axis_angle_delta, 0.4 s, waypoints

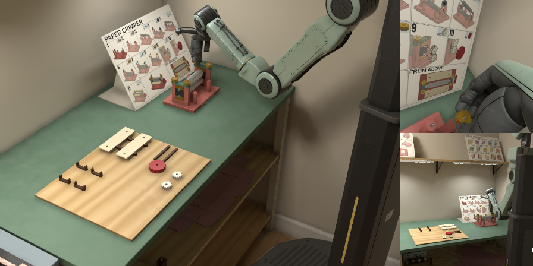R 726 -53 121, 1 0 -100, 72 -70 1, 14, tips 17 39 148, 32 72 150, 8 74 149, -13 49 71. Base. Camera -651 1392 1099, 57 -61 -55, -72 -70 3

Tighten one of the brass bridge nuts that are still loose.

position: 0.0 0.2 0.0; rotation: 0.00 0.03 -1.00 22.0; gripper: 0.0; thumb: 0.9 3.6 -1.6; index: -0.5 -2.1 -0.9; middle: -0.1 -1.8 -0.9; ring: 0.0 0.3 -0.3
base: 0.0 0.0 0.0
